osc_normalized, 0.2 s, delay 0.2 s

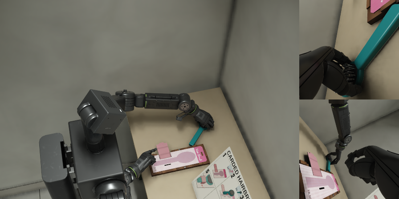R 291 120 105, 72 16 -67, 46 61 64, 0, tips 28 66 80, 24 89 104, 4 34 54, -8 31 50, -18 32 46. L 606 314 16, 26 21 -94, -68 74 -2, 53, tips 12 -8 105, 18 -74 107, 3 -75 106, -11 -72 102, -23 -74 92. Base. Camera 75 -803 1762, 13 60 -79, 97 -23 -1

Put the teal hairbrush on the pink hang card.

[0.000, 0.000, 0.000, 0.000, 0.000, 0.000, 1.00, 0.000, 0.000, 0.000, 0.000, 0.000, 0.000, 0.000, 0.000, 0.000, 0.000, 0.000, 0.000, 0.000, 0.000, 0.000, -0.049, -0.051, 0.062, 0.001, -0.003, -0.062, 0.10, 0.000, 0.000, 0.000, 0.000, 0.000, 0.000, 0.002, 0.007, 0.006, 0.000, 0.000, 0.000, 0.000, 0.006, 0.000, 0.000, 0.000, 0.000]
